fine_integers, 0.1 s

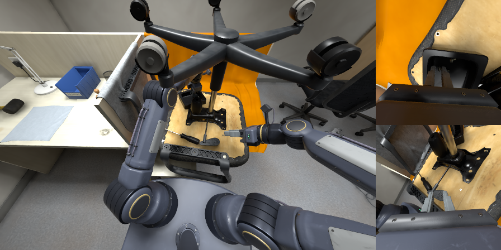R 351 -123 193, 32 70 -64, 59 -68 -44, 23. L 678 74 103, 15 8 -99, -85 -50 -17, 14. Base. Head 9 54. Camera 44 10 649, 57 9 -81, 15 -99 0
35115,-12315,19258,-22922,-6231,-7141,2300,67786,7375,10261,-25976,14897,-1298,1438,0,0,0,1510,9505

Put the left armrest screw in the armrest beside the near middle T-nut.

35112,-12326,19256,-22927,-6233,-7140,2300,67599,7259,11976,-25790,15104,-1214,2038,16,2,1,1495,9506
